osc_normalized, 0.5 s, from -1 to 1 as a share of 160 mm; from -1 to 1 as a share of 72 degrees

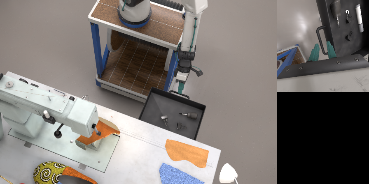R 506 340 55, 42 15 -89, 91 -4 42, 26. Camera 1322 344 1499, -44 -13 -89, -36 93 5

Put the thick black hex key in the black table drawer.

[0.454, -0.436, 0.390, 0.103, 0.022, -0.339, 0.53]
